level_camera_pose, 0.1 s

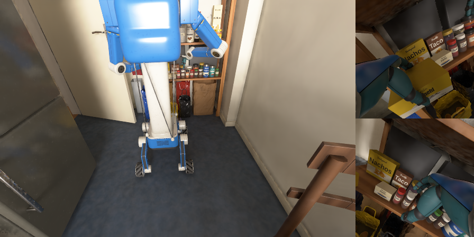R 43 413 1580, -28 93 22, -4 -24 97, 74, tips 15 2 124, 21 92 125, 4 92 125. L -222 475 1544, 26 94 24, 4 24 -97, 88, tips 15 5 124, 21 -101 125, 4 -97 125. Base. Camera 1103, -2 56 83, 100 3 0
R511603645472593522496476597074t500500500i500500500m500500500 L444619636526594524504524403088t500500500i500500500m500500500 B500500500

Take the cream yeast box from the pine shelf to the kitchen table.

R510604645472593522496476597075 L440611628526594524504524403074t502463500i500522503m501510500
